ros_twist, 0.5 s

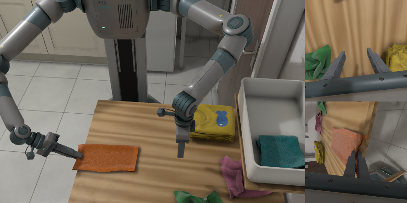R 643 -154 14, 3 82 -57, -3 -57 -82, 6. L 669 287 130, 0 0 -100, -100 7 0, 67. Base. Camera 1388 198 1184, -68 -2 -74, -2 100 -1

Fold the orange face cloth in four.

right_twist: {linear: {x: 0.002, y: 0.053, z: 0.086}, angular: {x: -0.38, y: 0.01, z: 0.01}}
right_gripper: {position: 0.007}
left_twist: {linear: {x: 0.000, y: 0.000, z: 0.000}, angular: {x: 0.00, y: 0.00, z: 0.00}}
left_gripper: {position: 0.067}
cmd_vel: {linear: {x: 0.000, y: 0.000}, angular: {z: 0.000}}
